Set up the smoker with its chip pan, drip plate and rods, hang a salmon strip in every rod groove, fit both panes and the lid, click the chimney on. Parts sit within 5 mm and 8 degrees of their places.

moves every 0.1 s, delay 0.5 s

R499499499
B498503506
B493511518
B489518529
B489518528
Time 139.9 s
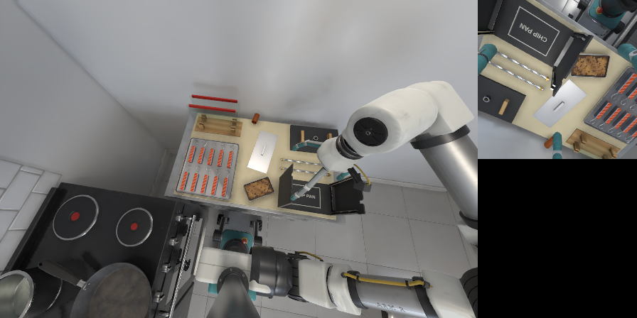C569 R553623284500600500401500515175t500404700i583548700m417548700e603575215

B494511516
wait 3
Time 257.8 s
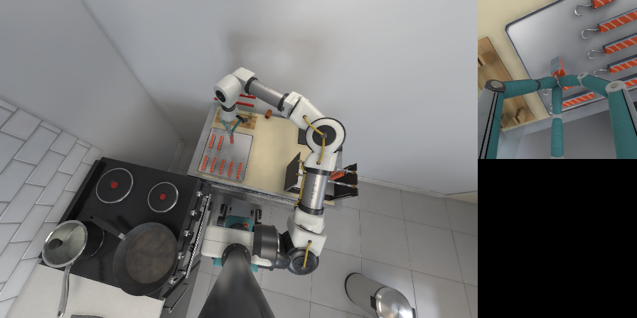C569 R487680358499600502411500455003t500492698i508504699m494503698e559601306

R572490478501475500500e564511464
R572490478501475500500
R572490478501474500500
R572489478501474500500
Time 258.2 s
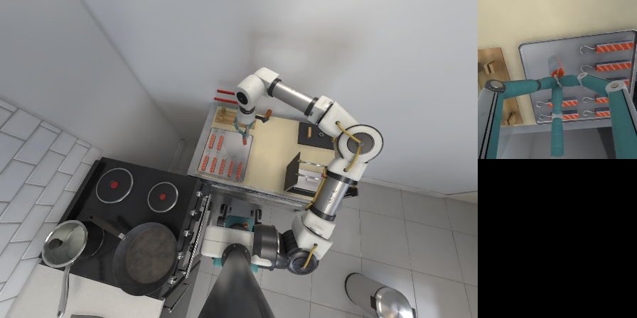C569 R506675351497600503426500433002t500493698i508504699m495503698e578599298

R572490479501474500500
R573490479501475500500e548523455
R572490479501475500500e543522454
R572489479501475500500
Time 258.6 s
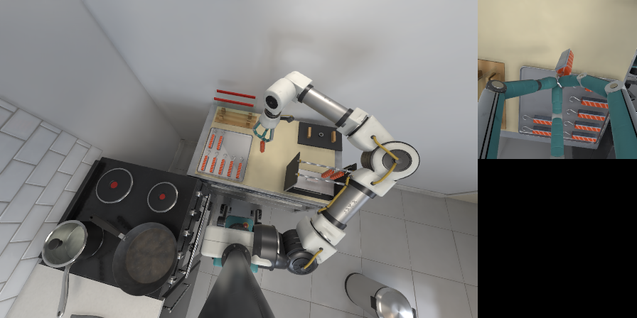C569 R528672345496600504446501416001t500493698i507504699m495503698e598601287

R571489478501474500500
R571490477501475500500
R567491474501476500500
R562492471501478500500
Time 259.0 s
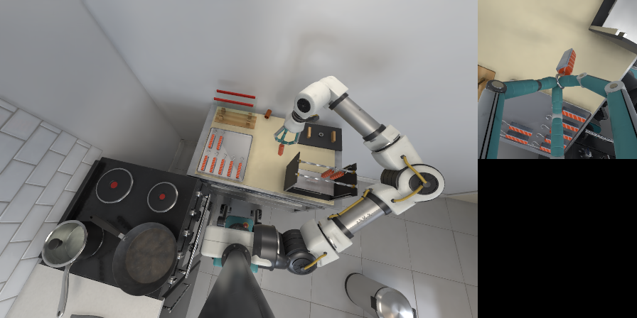C569 R551669338494600504471502404001t500493698i507504699m495503698e614608274

R554494468501482500500e521523458
R545496465501485500500
R534498465500490499500
R524499467500494499500
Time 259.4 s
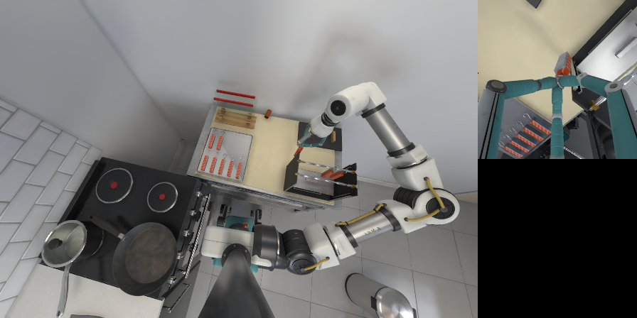C569 R573666332492600504498503400001t500493698i507504699m495503698e626615260

R515500473
R508500479
R503499486
hold
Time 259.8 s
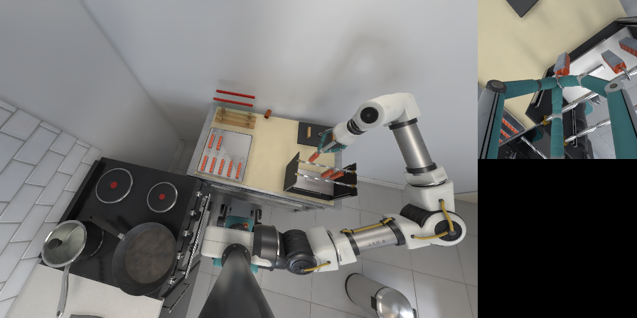C569 R590664322491600503518505402001t500493698i507504699m495503698e632623247

hold
hold
hold
R498500497500499500500
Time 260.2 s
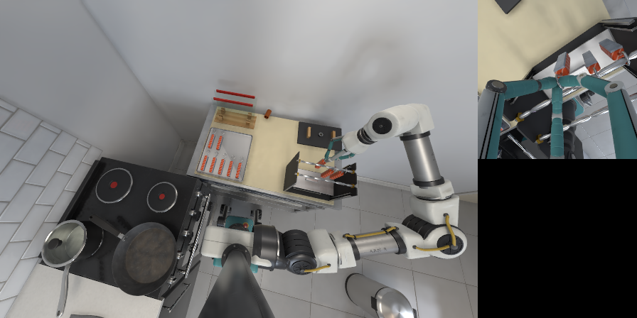C569 R595665314491600503521505402001t500493698i507504699m495503698e635628239

R498501495
R497502493
R497502491
R496503489
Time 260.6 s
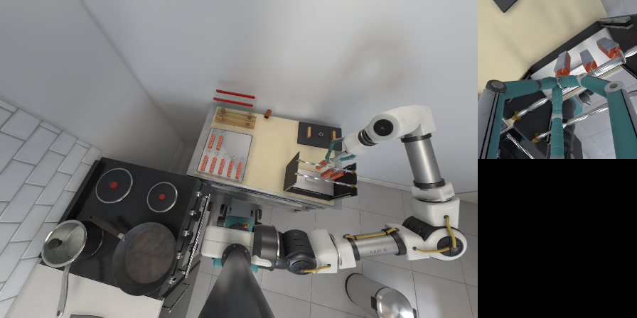C569 R595664313491600503521505402001t500493698i507504699m495503698e636628238

R496504488
R496504489
R497504490
R497503493
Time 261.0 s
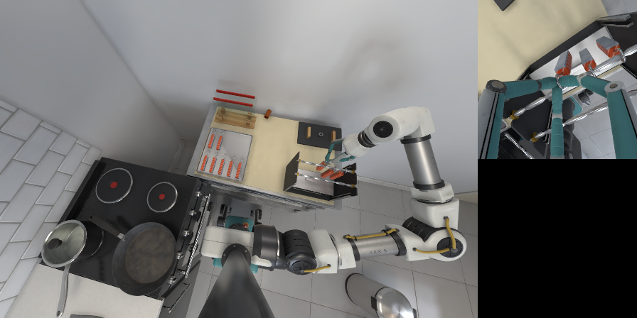C569 R595665312491600503522505403001t500493698i507504699m495503698e636629237

R498503495
Rt500499500i498499499m501500500
R498500498t500496501i502501500m497502501
Rt500494501i504503501m494504502
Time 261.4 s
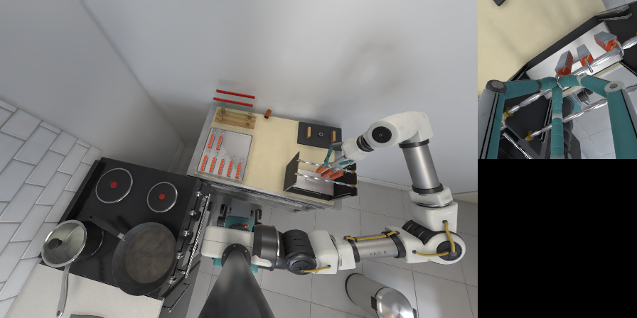C569 R594667309491600503522505403001t500493698i507504699m495503698e637631235

Rt500494501i504503501
Rt500497500i503502500
hold
R499499499
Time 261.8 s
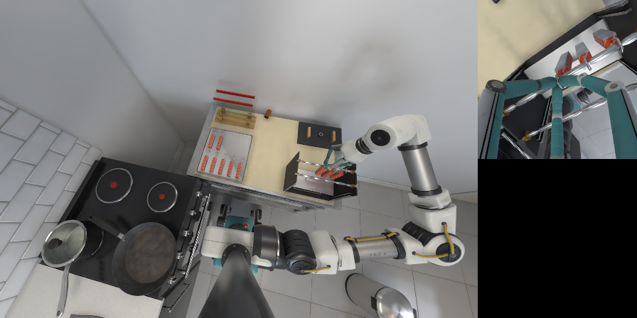C569 R594668307491600503522505403002t500493699i507504699m494503698e637632234

hold
hold
hold
hold
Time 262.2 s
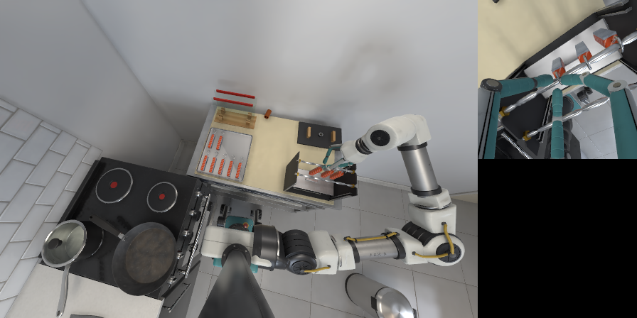C569 R594668307491600503522505403013t500487699i511506699m489507700e637632234

hold
hold
Ri501501501
hold
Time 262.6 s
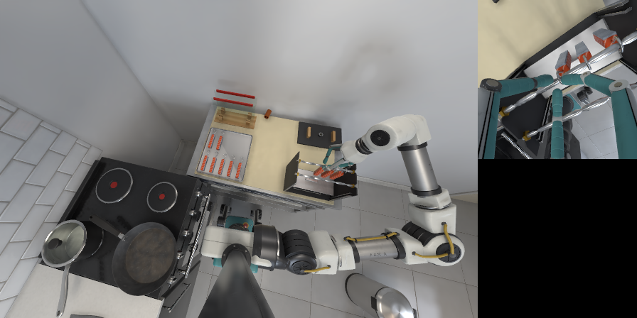C569 R594668307491600503522505403013t500487699i511507699m489507700e637632234

hold
R497488500500500499500
R494479502500501499500
R483475509500505499500i500500501
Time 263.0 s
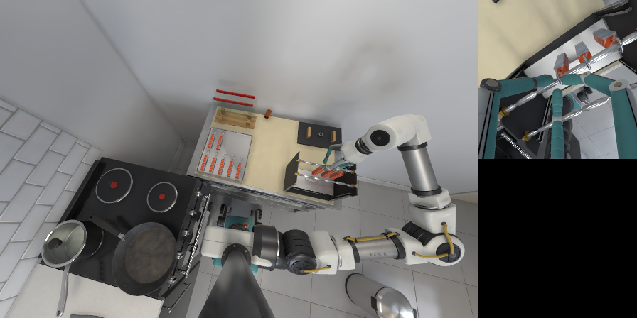C569 R594668307491600503522505403013t500487699i511506699m489507700e637632234

R469479517500509499500i499499500e491476523
R454484526499515499500e486468532
R442489533499518499500e480463541
R435493536499520499500
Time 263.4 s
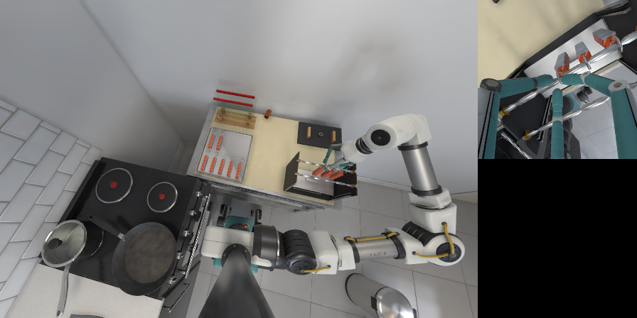C569 R594667307491600503522504403014t500487699i512507700m489507700e637632234

R432498538499521499500
R431505538499522500500
R432510539499522500500e467475550
R433516538500523500500e464478549
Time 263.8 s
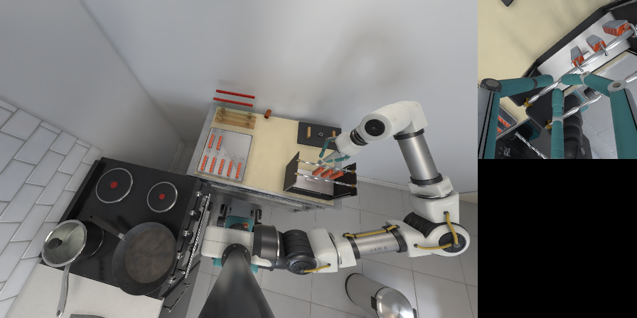C569 R585661313493600503512504401013t500487699i511507700m489507700e634625241

R434520538500523499500e461480549
R434524537500523500500e459485549
R435526536500523500500
R436528536500522500500
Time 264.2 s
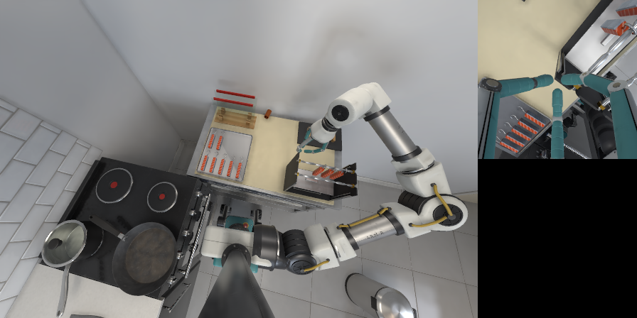C569 R565660325495600502489502401013t500487699i511506700m489507700e626613257

R436529536499522500500
R436529536499522500500
R436529536499522500500e444501544
R436529536500522499500
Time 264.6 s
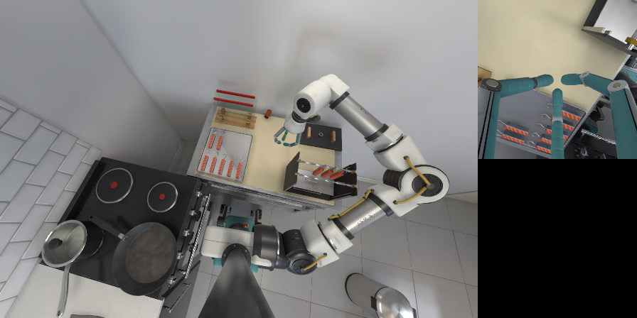C569 R545667337496600503465501406013t500487699i511506700m489507700e613606273

R436529536500522499500
R436529535500522499500
R436530536500522500500
R437530536500522500500
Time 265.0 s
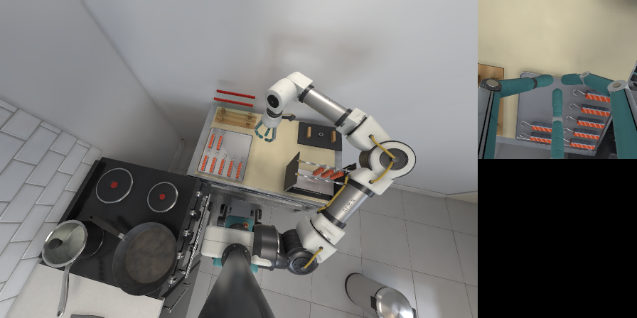C569 R526676349497600502444500417013t500487699i511506700m489507700e598604289

R436529536500522500500
R436529536500522499500
R437529536500521499500
R441532533500520499500
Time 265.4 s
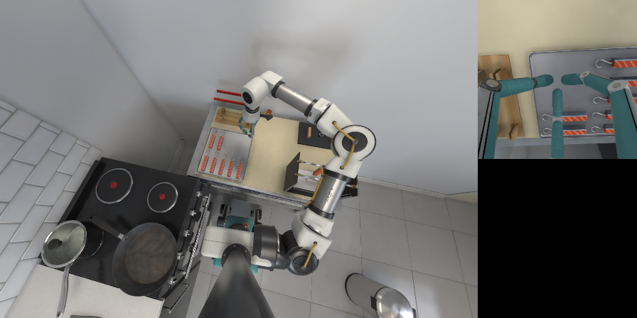C569 R507685360499600501426500433013t500487699i511506700m489507700e579605301

R448535529500518500500
R463536520501513500500
R477532511
R490522504
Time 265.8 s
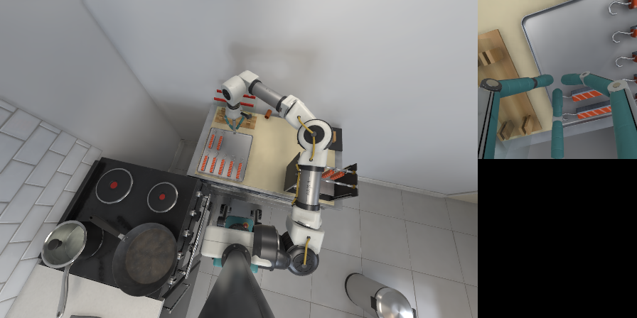C569 R488695372500600499412500452013t500487699i511506700m489507700e557612311

hold
hold
hold
hold
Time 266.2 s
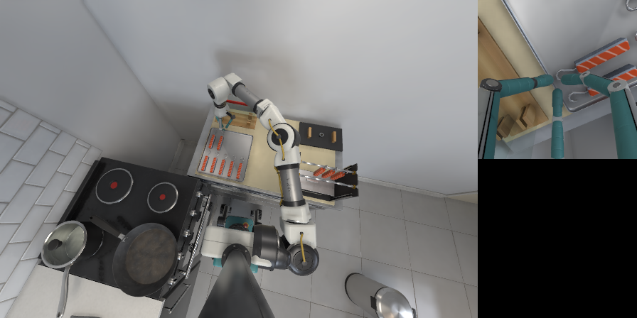C569 R474706380501600498405500469013t500487699i511506700m489507700e536624316

hold
hold
hold
R500499499
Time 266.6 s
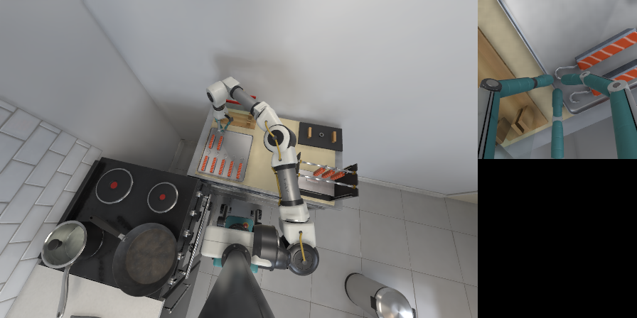C569 R472710381500600500404500470013t500487699i511506700m489507700e534628317

hold
hold
R500509498500501500500
R501518497
R501525497
R501524498500501500500
R500516499
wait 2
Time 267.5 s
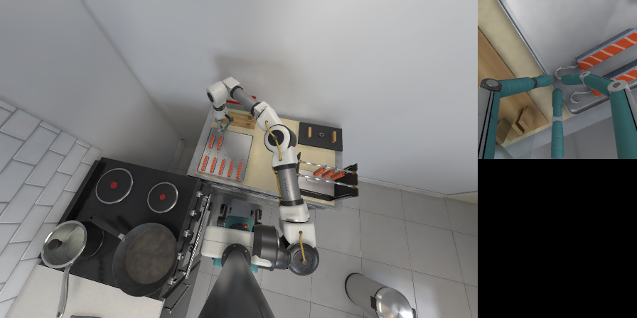C569 R472710381500600500404500470013t500487699i511506700m489507700e534628317

Rt500502501i497498500m503498500
Rt500504500i495497500m505497500
R499500499t500505500m505497500
Rt500506500i495497500m505497500
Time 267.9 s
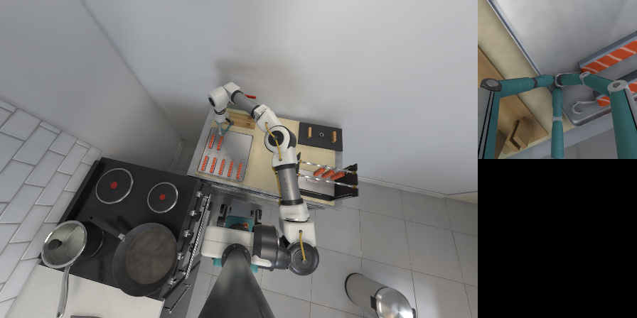C569 R472718381500600500404500472013t500487699i511506700m489507700e535631318

Rt500501500i498499499m502498499
Rt500504498i493496497m507496497
Rt500505497i492495496m508495496
Rt500507498i491495497m508496497
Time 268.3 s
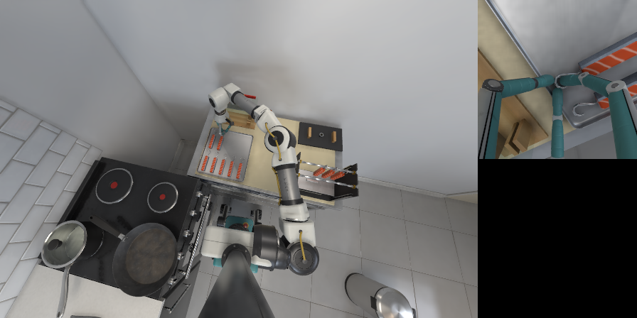C569 R473719381500600500404500472008t500489700i508505700m491505700e535632318

Rm506496498
Rt500503499i497498499m503497499
Rt500504499m504497499
Ri496497498
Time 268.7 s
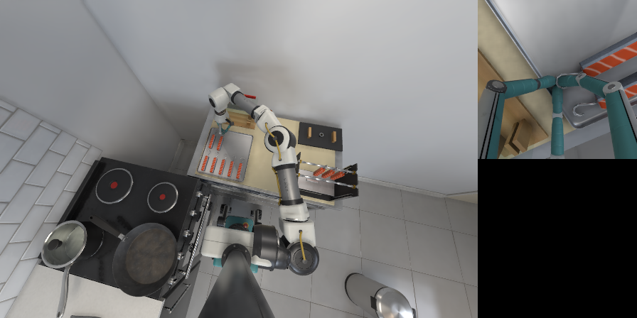C569 R473719381500600500404500472003t500491700i506503700m494504700e535632318

hold
R499498498m504497498
R499493497
R499486496
R499482495
R499485495t500505498i495496498m505496498
hold
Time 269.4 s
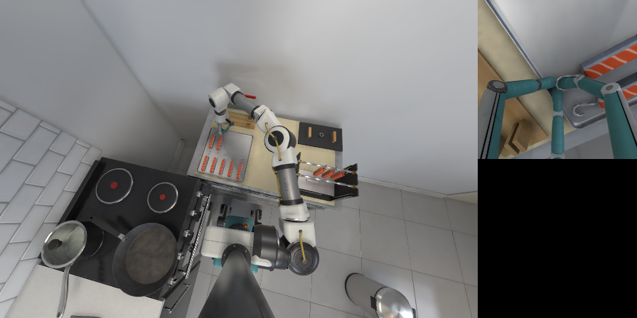C569 R472719381500600500404500472000t500493699i502502699m497503699e535632318

Rt500506498i494496497m506496497
Rt500504499i497497498m503497498
hold
R498490495i498497498m502497498
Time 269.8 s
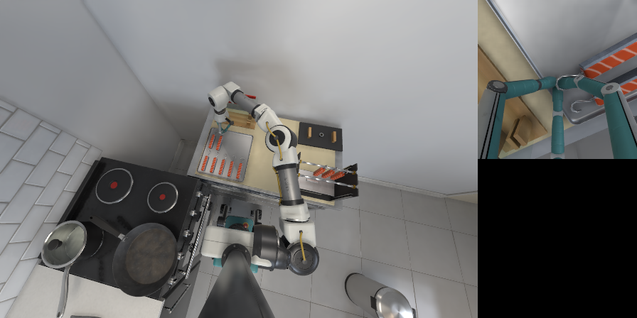C569 R472715380500600500404500472000t500493699i502502699m497502699e535630317

R497477491i499497498m502497498
R495464487m501497498
R494457484i499497499
R493452479501499500500m501497499
R493446472500497500500
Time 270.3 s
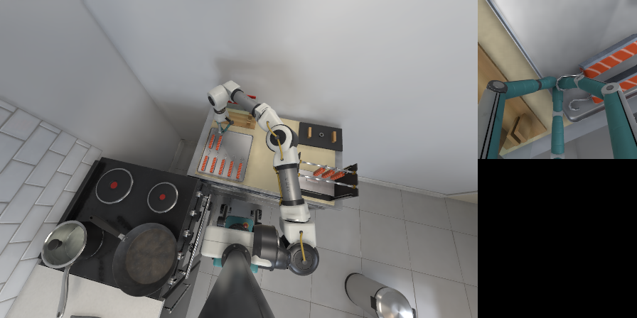C569 R472714380500600500404500472000t500493699i503502699m497502699e536629317

R496443467500494500500i499497499m501497499
R501443463500490500500
R510449463501486500500
R522455465501482500500i497496498m503497498
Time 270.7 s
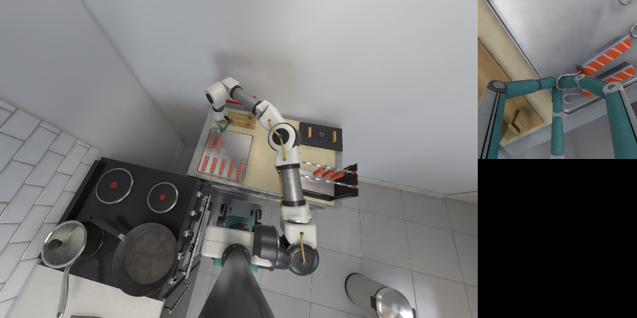C569 R471706377500600500404500472000t500493699i504502698m496502698e537623316

R536463468501479500500m503498499
R549470471500477501500i496497499m504497499
R559477475500476501500t500501500i503502501m496502501
R567482477501475501500t500504500m501499501e570492479
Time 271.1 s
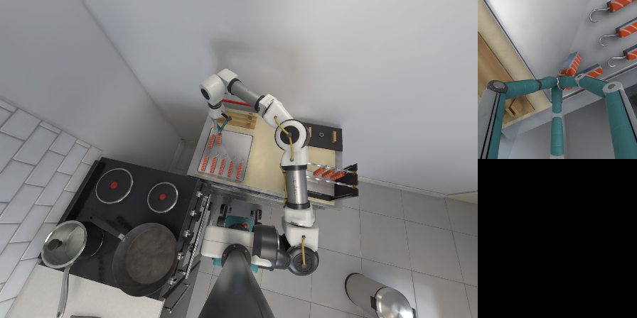C569 R470689368500600501406500467000t500493699i505502699m495502698e541612312

R570485478501475500500t500503499i498499499m502499499
R572486478501475500500t500504498i495497498m505497498
R572487478501475500500t500504498i493496498m505497498
R573488478501475500500
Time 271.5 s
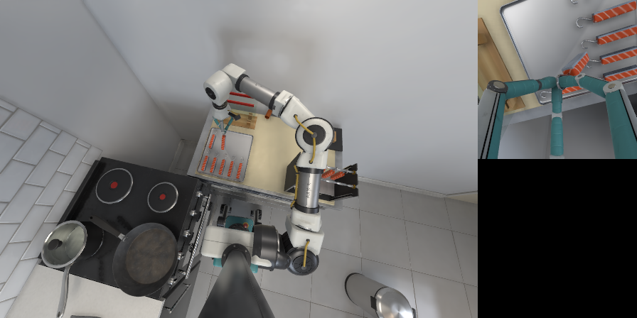C569 R479677358499600502415500448000t500493699i505502699m495502699e555603307

R573489479501474500500
R573489478501474500500m505497498e562514463
R573490478501475500500e558516461
R572490478501475500500i495497498e555517458
